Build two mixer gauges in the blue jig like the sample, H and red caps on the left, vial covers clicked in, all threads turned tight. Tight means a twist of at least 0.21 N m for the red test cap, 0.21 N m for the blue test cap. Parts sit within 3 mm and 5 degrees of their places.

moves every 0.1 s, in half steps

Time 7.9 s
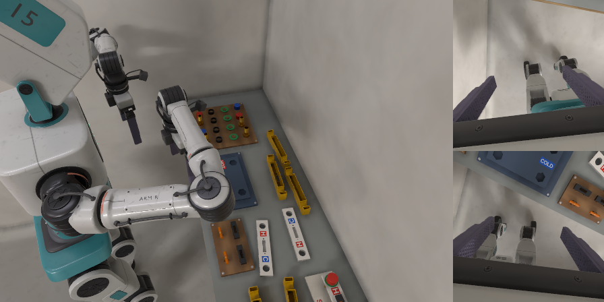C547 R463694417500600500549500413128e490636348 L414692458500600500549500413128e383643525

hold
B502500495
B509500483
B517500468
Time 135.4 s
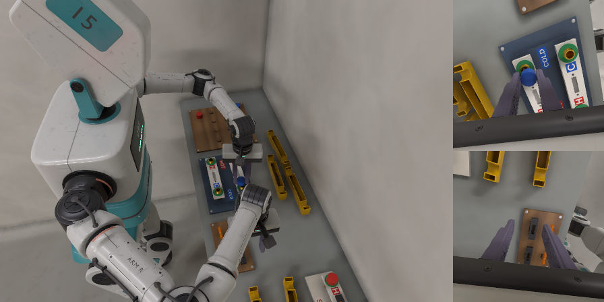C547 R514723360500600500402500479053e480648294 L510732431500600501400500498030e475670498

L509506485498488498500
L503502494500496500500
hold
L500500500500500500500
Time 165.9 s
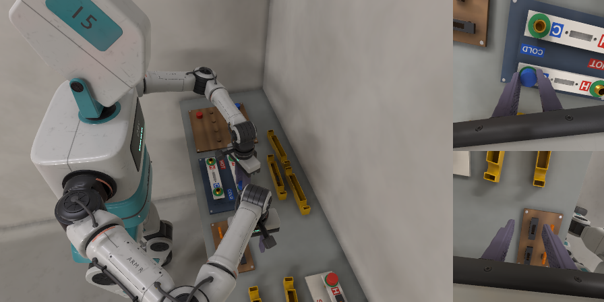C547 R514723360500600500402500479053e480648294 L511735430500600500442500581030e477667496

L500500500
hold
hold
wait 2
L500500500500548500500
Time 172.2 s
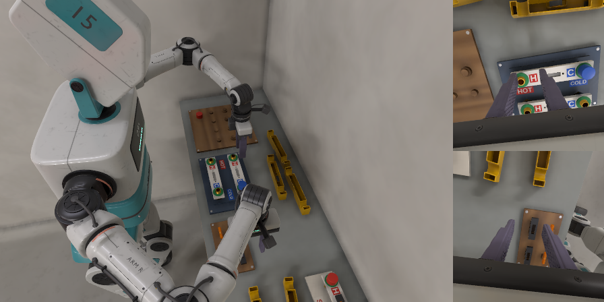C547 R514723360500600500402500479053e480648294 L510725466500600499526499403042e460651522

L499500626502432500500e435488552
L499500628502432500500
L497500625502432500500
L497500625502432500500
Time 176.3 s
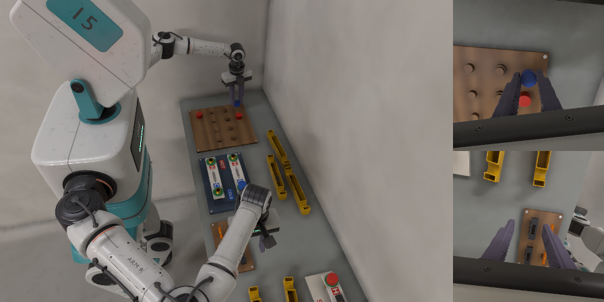C547 R514723360500600500402500479053e480648294 L508737553501600501589499545029e437653537

L490434441498464502500
L488448417498450500500
L485468396500440500500
L481484383498434502500
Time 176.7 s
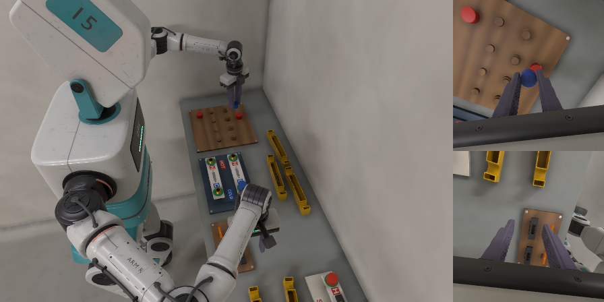C547 R514723360500600500402500479053e480648294 L505727533501600501565499576029e431650539

L480494377498432502500e500496500
L478500375498432502500e513496496
L481502373498432500500e521498493
L481502373498432500500
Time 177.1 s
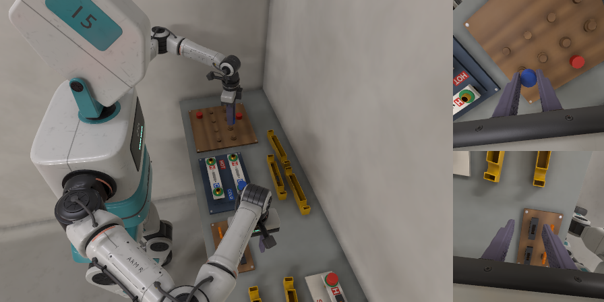C547 R514723360500600500402500479053e480648294 L501726505501600501519499598029e433649538

L480502375498432502500
L480502375498432502500
L480500375498430500500
L480500375498430500500e564506466
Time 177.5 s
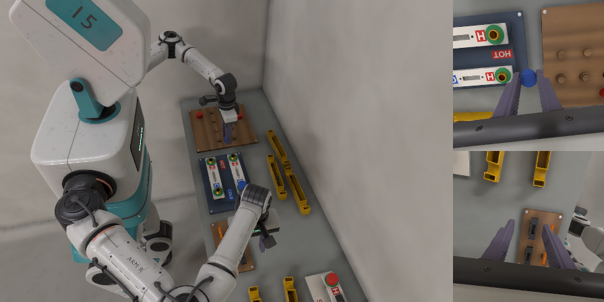C547 R514723360500600500402500479053e480648294 L497726477501600501467500594029e445651533

L480502375498432500500e575504454
L480504377500432500500
L480508377500432502500
L482514377498432500500
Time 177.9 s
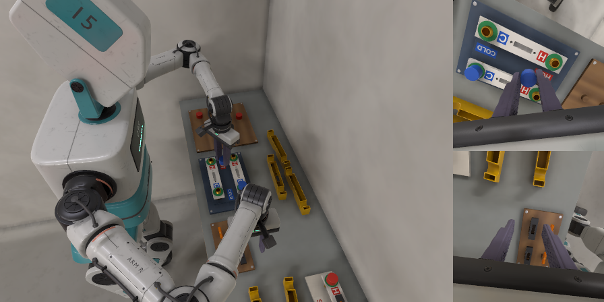C547 R514723360500600500402500479053e480648294 L493728449500600501425499566029e462654520

L483516386498434500500
L485516398498440500500
L488514417498452500500
L490510439498464500500
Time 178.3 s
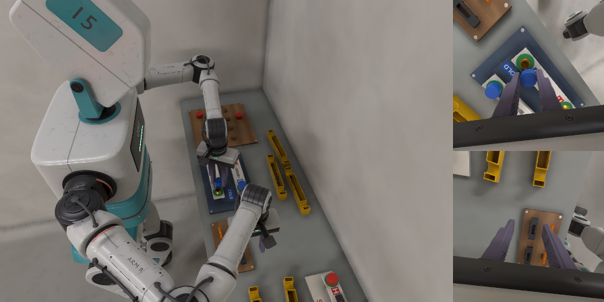C547 R514723360500600500402500479053e480648294 L489731428500600501405500531029e475659503

L494506464498478500500
L499504484500488500500
L499502494
hold
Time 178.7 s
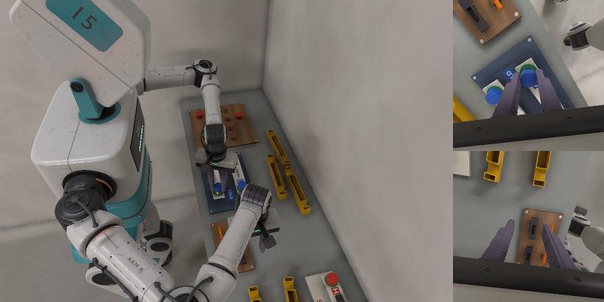C547 R514723360500600500402500479053e480648294 L489732425500600501403500523029e477661499

hold
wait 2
L500502500
L500504498498500500500
L500504498
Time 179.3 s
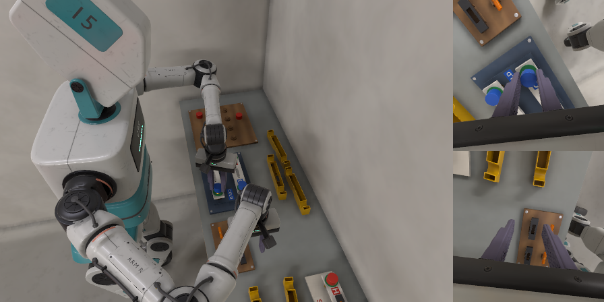C547 R514723360500600500402500479053e480648294 L489733425500600500403500523029e477661499

L500506500
L500508500
L500506500
L500504500
L500504500
hold
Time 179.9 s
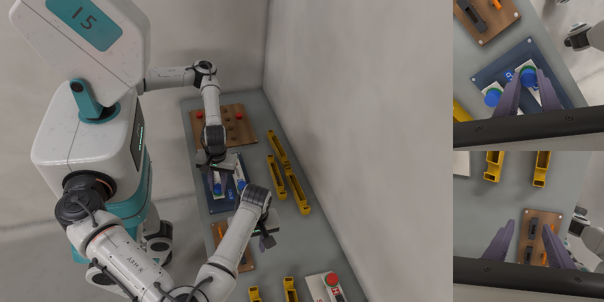C547 R514723360500600500402500479053e480648294 L489734425500600500403500523029e477662499

hold
L500504500500548498500e502490498
L500506500500596498500
L500506500500614500500
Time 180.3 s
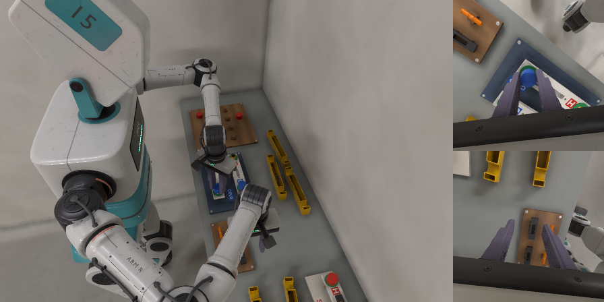C547 R514723360500600500402500479053e480648294 L489734425500600500423500564029e477660499

L500506502500614500500
L500506502500614498500e504480499
L500506502500616498500
L500506502500616500500
